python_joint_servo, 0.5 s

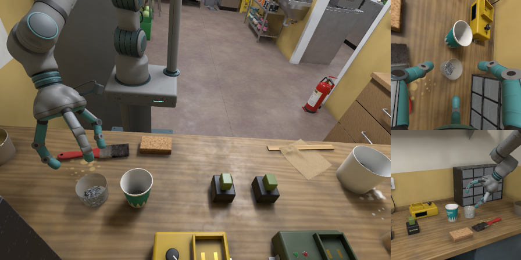R joints 13 0 17 99 44 45 -19, 607 -40 138, 51 39 -77, 84 -42 35, 117, tips 0 -69 179, 59 34 179, -59 34 179. Camera 989 174 609, -72 14 -68, 6 99 13
arm.servo_j([0.220, -0.009, 0.305, 1.727, 0.765, 0.785, -0.336])
arm.gripper.move(0.117)
arm.move_thumb(0.000, -0.069, 0.179)
arm.move_index(0.059, 0.034, 0.179)
arm.move_middle(-0.059, 0.034, 0.179)

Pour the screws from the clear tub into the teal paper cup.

arm.servo_j([0.231, 0.008, 0.352, 1.737, 0.930, 0.683, -0.404])
arm.gripper.move(0.118)
arm.move_index(0.059, 0.035, 0.179)
arm.move_middle(-0.060, 0.034, 0.179)
